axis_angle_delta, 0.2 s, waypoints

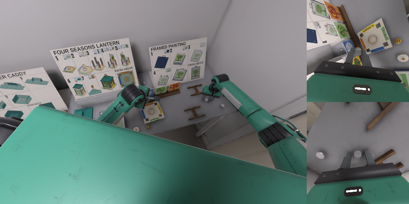R 661 -236 15, -1 0 -100, 3 100 0, 42. L 466 149 168, 48 -12 -87, -87 8 -49, 24. Base. Camera 119 17 771, 48 13 -87, 26 -97 0

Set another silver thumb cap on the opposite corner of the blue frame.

right position: 0.0 0.0 0.0; rotation: -0.99 -0.16 0.03 0.2; gripper: 0.2
left rotation: 0.10 0.88 0.47 0.2; gripper: 0.0
base: 0.0 0.0 0.0
